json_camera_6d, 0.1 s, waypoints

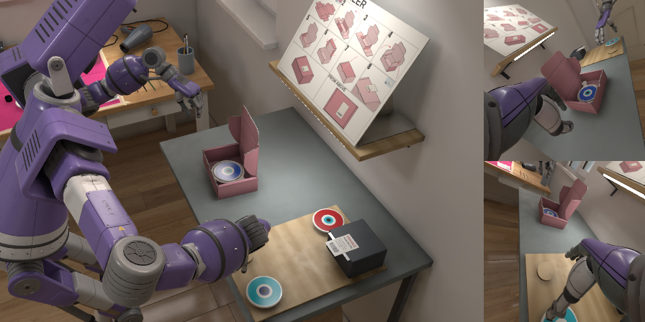R 22 231 1242, -3 73 68, 26 -65 71, 96, tips 15 -16 121, 21 106 124, 4 110 124, -13 110 120. L -164 -159 1594, 19 79 58, -87 -14 47, 14, tips 15 -26 124, 15 -67 125, 7 -43 75, -10 -40 66. Base. Camera 1891, 0 -75 -66
{"right": {"position": [0.022, 0.231, 1.242], "rotation": [-0.964, -0.203, 0.170, 0.263, -0.653, 0.711], "gripper": 0.096, "thumb": [0.015, -0.016, 0.121], "index": [0.021, 0.106, 0.124], "middle": [0.004, 0.110, 0.124], "ring": [-0.013, 0.110, 0.120]}, "left": {"position": [-0.164, -0.159, 1.594], "rotation": [-0.456, 0.591, -0.665, -0.870, -0.136, 0.475], "gripper": 0.014, "thumb": [0.015, -0.026, 0.124], "index": [0.015, -0.067, 0.125], "middle": [0.007, -0.043, 0.075], "ring": [-0.010, -0.040, 0.066]}, "base": [0.000, 0.000, 0.000]}

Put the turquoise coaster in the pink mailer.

{"right": {"position": [0.048, 0.282, 1.194], "rotation": [-0.959, -0.214, 0.185, 0.281, -0.644, 0.712], "gripper": 0.096, "thumb": [0.015, -0.015, 0.121], "index": [0.021, 0.111, 0.122], "middle": [0.004, 0.110, 0.124], "ring": [-0.013, 0.111, 0.120]}, "left": {"position": [-0.164, -0.160, 1.595], "rotation": [-0.454, 0.591, -0.667, -0.873, -0.143, 0.467], "gripper": 0.013, "thumb": [0.015, -0.026, 0.124], "index": [0.015, -0.067, 0.125], "middle": [0.007, -0.043, 0.074], "ring": [-0.010, -0.040, 0.066]}, "base": [0.000, 0.000, 0.000]}
